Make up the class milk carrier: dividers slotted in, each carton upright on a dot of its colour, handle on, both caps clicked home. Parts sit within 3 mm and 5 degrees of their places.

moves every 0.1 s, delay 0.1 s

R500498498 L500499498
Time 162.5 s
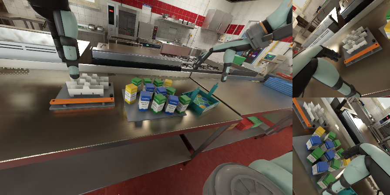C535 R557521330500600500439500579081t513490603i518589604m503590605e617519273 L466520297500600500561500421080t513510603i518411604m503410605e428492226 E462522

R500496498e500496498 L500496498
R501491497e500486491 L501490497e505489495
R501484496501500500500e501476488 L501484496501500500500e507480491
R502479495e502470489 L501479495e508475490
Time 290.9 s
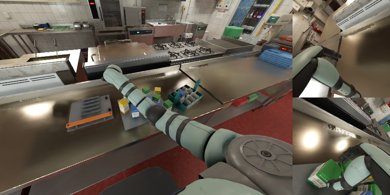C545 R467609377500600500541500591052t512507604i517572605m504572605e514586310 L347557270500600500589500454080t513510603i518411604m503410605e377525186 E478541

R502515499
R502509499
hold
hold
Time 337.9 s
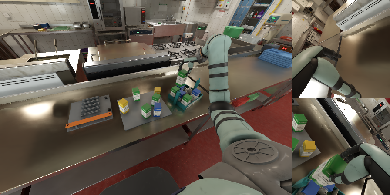C545 R560575384499600499441500581039t513518606i519570607m502570609e583583317 L346557270500600500589500454080t513510603i518411604m503410605e376525185 E478541

R532501538501499499500
R530505537
R526516531
R520526522
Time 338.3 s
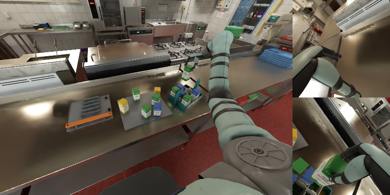C545 R574576401499600498440500580039t513518606i519570607m502570609e579569324 L346557270500600500589500454080t513510603i518411604m503410605e377525185 E478541

R512527512
R504521504
R500512500
hold
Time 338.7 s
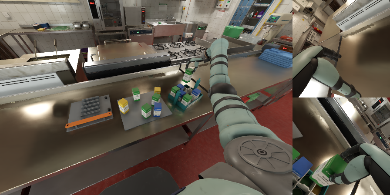C545 R579587408499600499440500580039t513518606i519570607m502570609e579566325 L346557270500600500589500454080t513510603i518411604m503410605e376525185 E478541

hold
hold
R500498498
R500499498
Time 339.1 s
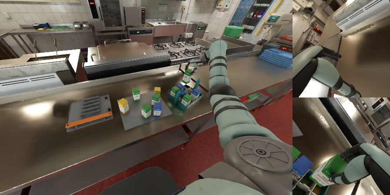C545 R579588408500600500440500580039t513518606i519570607m502570609e579567325 L346557270500600500589500454080t513510603i518411604m503410605e377525185 E478541

R500505496501500500500
R500512495502500500500
R500520496
R500525497
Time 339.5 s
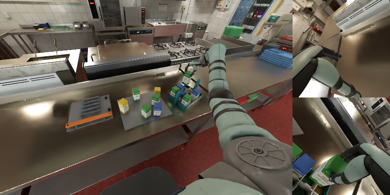C545 R579593408500600501440499580039t513518606i519570607m502570609e580571323 L346557270500600500589500454080t513510603i518411604m503410605e377525185 E478541

R501522498
R500517499
R500515498
R500514498
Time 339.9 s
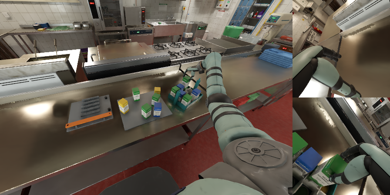C545 R579603407500600501440499580039t513518606i519570607m502570609e580576321 L346557270500600500589500454080t513510603i518411604m503410605e376525185 E478541

R500514499
R500516499
R499516499
R499514499
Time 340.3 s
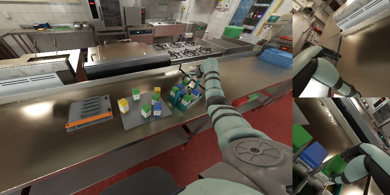C545 R579611408500600501440499580039t513518606i519570607m502570609e580579320 L346557270500600500589500454080t513510603i518411604m503410605e376525185 E478541

R500510499
R500506498
R500502498
hold
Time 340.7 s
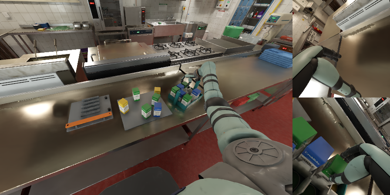C545 R579616408500600501440499580039t513518606i519570607m502570609e579581320 L346557270500600500589500454080t513510603i518411604m503410605e376525185 E478541

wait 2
Rt497489499i500504500m500504500
Rt497487499i500506500m500506500
Rt498487499i500507500m500508500
R500499499t498487498i500503499m500503499
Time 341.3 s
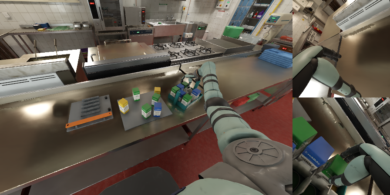C545 R579616408500600501440499580048t511512606i519573607m502573609e580581320 L346557270500600500589500454080t513510603i518411604m503410605e377525185 E478541

Rt499493498i499501499m501501498
Rt499498499i499501499m501500499
Rt500502500i499500499m501500499
Ri499499500m501499499
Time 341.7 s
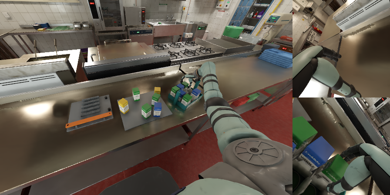C545 R579616408500600501440499580062t509502604i519576606m503576607e579581320 L346557270500600500589500454080t513510603i518411604m503410605e377525185 E478541

Rt500502501i499498500
Rt500502500m500499499
Rm500499499
hold
R500497498t503502500m500498499
R500490498m500499500
R497481498t503508500i500496500m500497500
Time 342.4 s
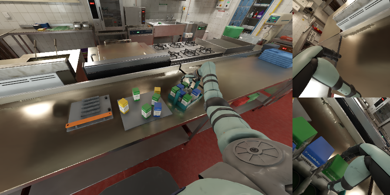C545 R579616408500600501440499580056t510505604i518574606m503574605e579581320 L346557270500600500589500454080t513510603i518411604m503410605e377525185 E478541

R485475496500501500500t501500500i500498499m500499500
R472474492500502500500t501499500
R462481490500503500500
R455491488500504500500
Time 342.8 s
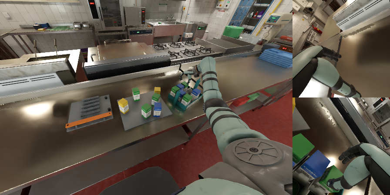C545 R573607406500600501441499581051t512508604i518572605m503572605e578583319 L346557270500600500589500454080t513510603i518411604m503410605e376525185 E478541

R452497487500504500500
R452498488500504501500e477518496
R452499488499504501500
R451499487499504501500
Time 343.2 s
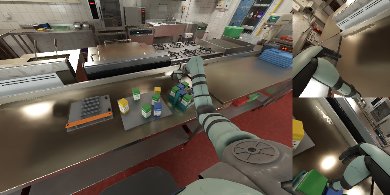C545 R552605401501600502447499585052t513507604i518572605m503572605e570592317 L346557270500600500589500454080t513510603i518411604m503410605e377525186 E478541

R451499487500505501500
R452498488500504500500
R452498488500504500500
R452499488500504500500
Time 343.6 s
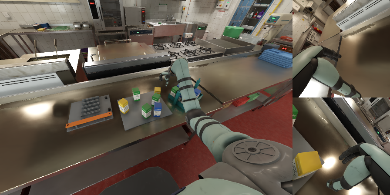C545 R530604395501600501453499588052t513507604i518572605m503572605e560597315 L346557270500600500589500454080t513510603i518411604m503410605e377525186 E478541

R452499488500504500500
R453499488499504501500
R455499488499504501500
R458498489500504500500
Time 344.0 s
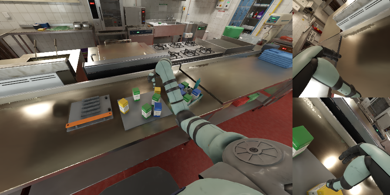C545 R508605390501600500459500591052t513507604i518572605m503572605e548599314 L347557270500600500589500454080t513510603i518411604m503410605e377525186 E478541

R466498490500503500500
R473499492500502501500
R477500494500502501500
R479501494500502500500e494495502
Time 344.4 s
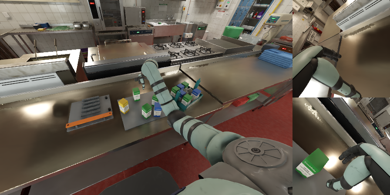C545 R492605386501600500463500593052t513507604i518572605m503572605e538598313 L347557270500600500589500454080t513510603i518411604m503410605e377525186 E478541

R483505495e498497502
R488507496500501500500e497499499
R494504497
hold
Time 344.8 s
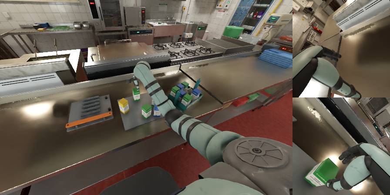C545 R483607384501600500466501594052t513507604i518572605m503572605e536597313 L347557270500600500589500454080t513510603i518411604m503410605e377525185 E478541

hold
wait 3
R502499500
hold
hold
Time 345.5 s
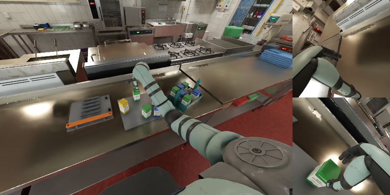C545 R483608384501600500466500594052t513507604i518572605m503572605e536597313 L347557270500600500589500454080t513510603i518411604m503410605e377525186 E478541

hold
R502506500501500501500
R502514501
R502517500500500501500
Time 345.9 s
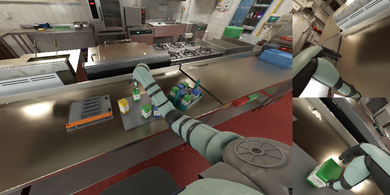C545 R483610384500600501466500594052t513507604i518572605m503572605e536597313 L347557270500600500589500454080t513510603i518411604m503410605e377525186 E478541

R501515499
R501509499
hold
hold
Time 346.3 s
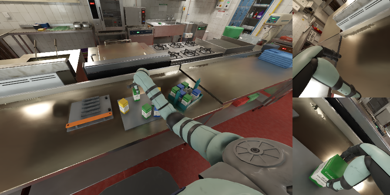C545 R483616384500600500466500594052t513507604i518572605m503572605e538600311 L347557270500600500589500454080t513510603i518411604m503410605e377525186 E478541

hold
Rt501512500i501494500m500494500
Ri501496501m499496501
Rt501511500i501496501m499496501
Rt501511500i501496501m500496501
Rt501513499i501496501m500496501
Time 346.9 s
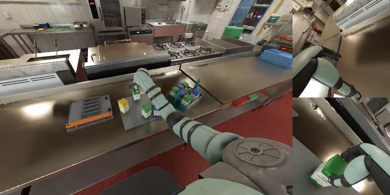C545 R483616384500600500466500594041t514515605i519569606m503569606e538600311 L347557270500600500589500454080t513510603i518411604m503410605e377525186 E478541

Rt500514499
Ri500496501m500496501
Rt499514498i499495500m500494500
Rm500494500
